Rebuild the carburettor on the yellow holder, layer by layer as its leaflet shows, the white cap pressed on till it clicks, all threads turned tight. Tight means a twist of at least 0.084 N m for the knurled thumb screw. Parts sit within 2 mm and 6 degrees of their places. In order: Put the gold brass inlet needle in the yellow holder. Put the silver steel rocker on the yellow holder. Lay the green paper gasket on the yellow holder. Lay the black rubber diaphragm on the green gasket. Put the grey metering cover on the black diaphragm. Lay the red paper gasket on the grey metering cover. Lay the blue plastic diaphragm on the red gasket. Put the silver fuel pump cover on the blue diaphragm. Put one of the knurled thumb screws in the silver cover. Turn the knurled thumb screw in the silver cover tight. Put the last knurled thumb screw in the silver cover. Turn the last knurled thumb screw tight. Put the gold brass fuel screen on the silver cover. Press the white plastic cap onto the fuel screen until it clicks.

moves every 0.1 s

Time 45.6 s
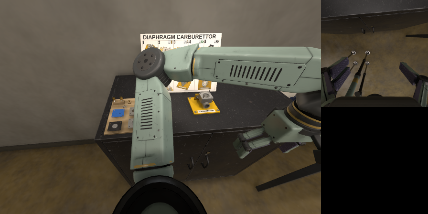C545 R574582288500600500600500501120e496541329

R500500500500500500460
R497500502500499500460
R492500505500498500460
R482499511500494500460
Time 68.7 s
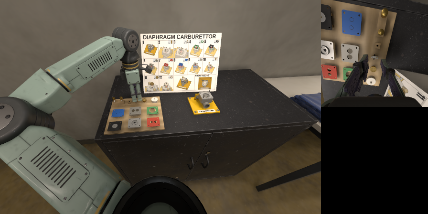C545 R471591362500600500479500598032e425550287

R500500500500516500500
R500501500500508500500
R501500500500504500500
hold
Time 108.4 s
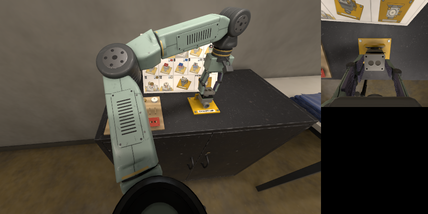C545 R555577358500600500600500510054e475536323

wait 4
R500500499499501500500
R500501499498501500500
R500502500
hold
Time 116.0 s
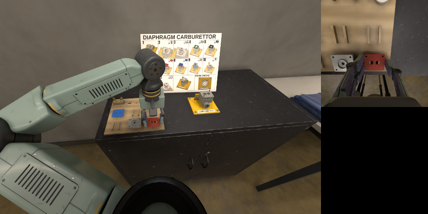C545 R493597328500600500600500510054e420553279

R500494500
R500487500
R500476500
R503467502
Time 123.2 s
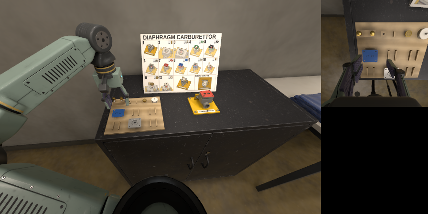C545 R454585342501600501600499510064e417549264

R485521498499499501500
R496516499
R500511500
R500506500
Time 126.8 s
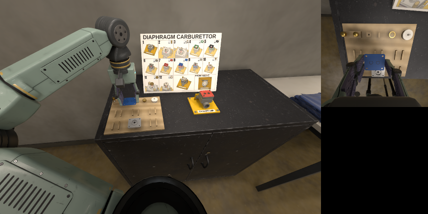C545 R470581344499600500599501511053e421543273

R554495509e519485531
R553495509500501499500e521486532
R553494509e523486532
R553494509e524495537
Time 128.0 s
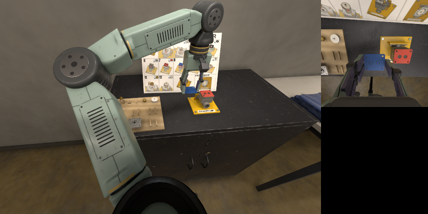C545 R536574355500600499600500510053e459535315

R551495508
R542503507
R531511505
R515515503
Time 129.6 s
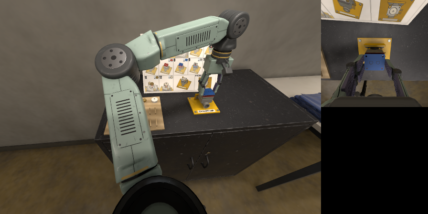C545 R555579358500600500600500510053e474537323

R500502500e496509503
R500502500501500499500e497511505
R500502500e498509504
R500502500
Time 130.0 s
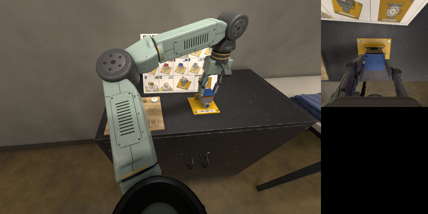C545 R555580358502600501600498510053e473540324

R500503500
hold
R500502500
hold
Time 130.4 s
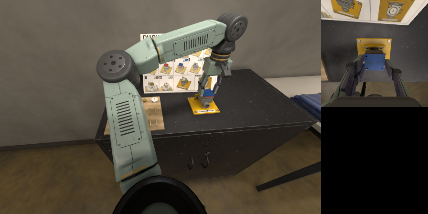C545 R555581358502600501600498510053e473541325

hold
hold
hold
hold
R500500500500500500507
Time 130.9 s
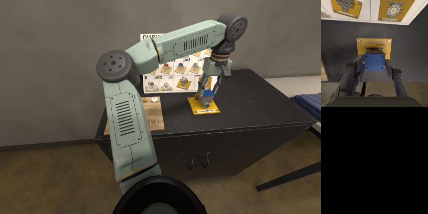C545 R555581358502600501600498510054e473541325

hold
hold
hold
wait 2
R500494500
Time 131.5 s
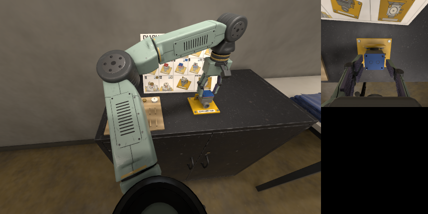C545 R555581358502600501600498510061e473541325

R499487499500500500503
R492480497
R482479493
R467488488
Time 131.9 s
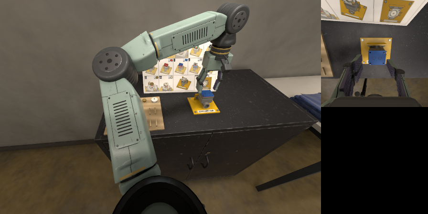C545 R552574357502600501600498510064e471538323

R456499483
R450506480
R450507480
R449507480499500501500
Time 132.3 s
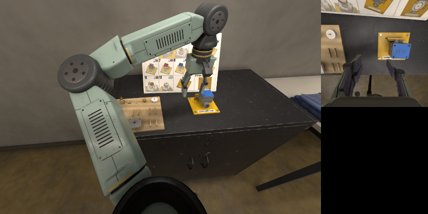C545 R533575349502600502600498510064e452541314

R449507480
R449507480
R449507480e461511464
R449507480e464500454
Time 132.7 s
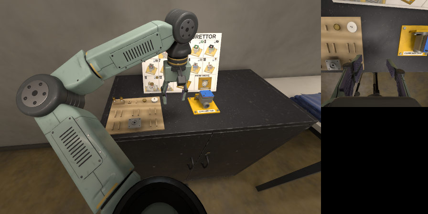C545 R512578341502600502600498510064e435546301

R449507480498500501500e467500452
R450506480e471500450
R449507481e474501448
R449507480e477504448
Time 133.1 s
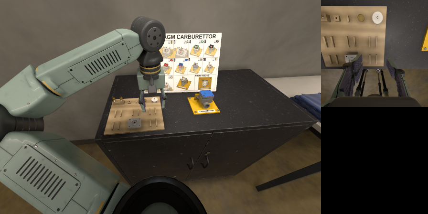C545 R491580333501600501600499510064e422546279

R452507481e483502448
R460513484e487504455
R472518489e491509471
R486519495e495507485
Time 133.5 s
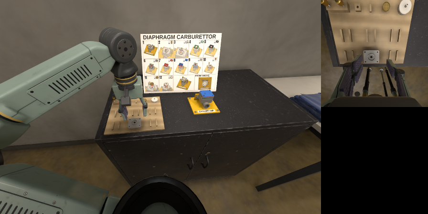C545 R475585327501600500600499510064e416549262

R494516498e499499490
R499509499e502492494
R500505500500499501500e503490495
Re502494498
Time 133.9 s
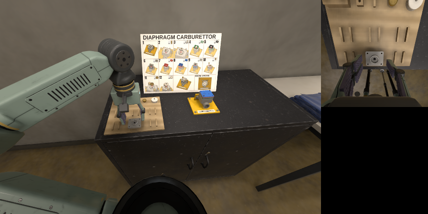C545 R473590326500600500599500510064e416548258

hold
hold
hold
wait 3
R500504500
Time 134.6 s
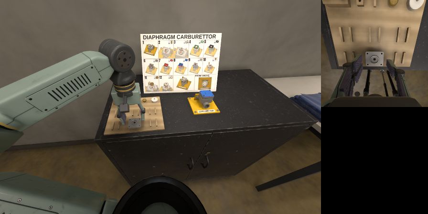C545 R473590326500600500599500511064e416547258

R500508500
R500511500
R500510500
R500508500
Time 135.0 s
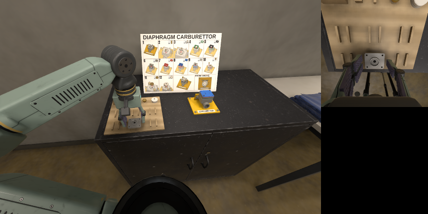C545 R473594326500600500599500511064e416549258

R500506500
R500504500
R500503500
hold
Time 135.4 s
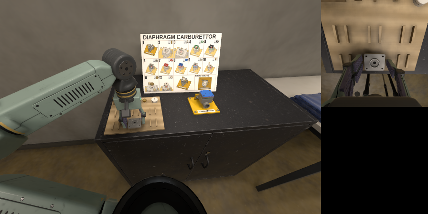C545 R473596326500600500599500511064e415550258

hold
R500500500500500500487
hold
hold
hold
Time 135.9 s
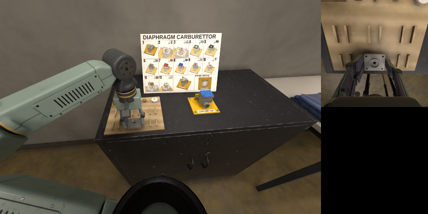C545 R473596326500600500599500511054e415550258

hold
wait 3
R500493500
R501486501
R504474502e506485504
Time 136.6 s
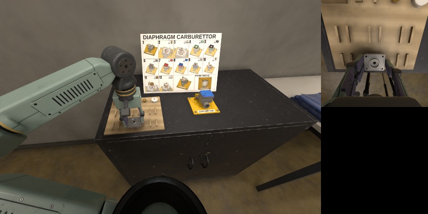C545 R473593326500600500599500511054e416549258

R509467503e509479507
R523471509e513476520
R539479516e518476534
R550487520500501500500e522479545
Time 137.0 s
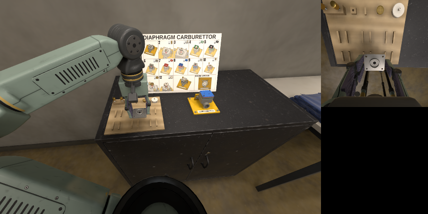C545 R483582330500600500599500511054e421539267

R552490520e521492552
R552491520e524495552
R551493520e527499552
R552493520e531500551
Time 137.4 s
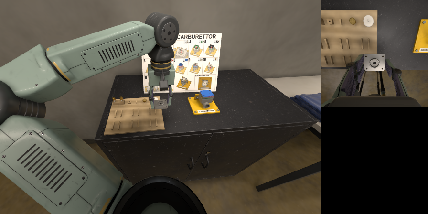C545 R504578338500600500599500510054e431536288

R553492521e535499548
R553492521e539503548
R552492520e541502542
R552493520
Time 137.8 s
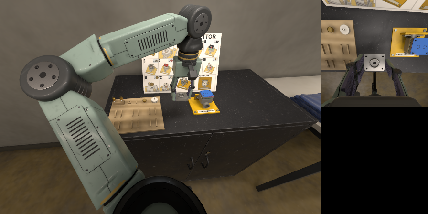C545 R525575346500600499600500510054e447537307

R552492520
R553492521
R550494520
R542501517
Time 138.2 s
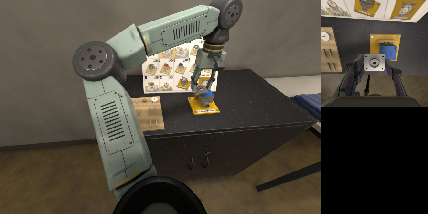C545 R547572355500600499600500510054e468534319

R530509512
R516514507
R505514503
R500510501
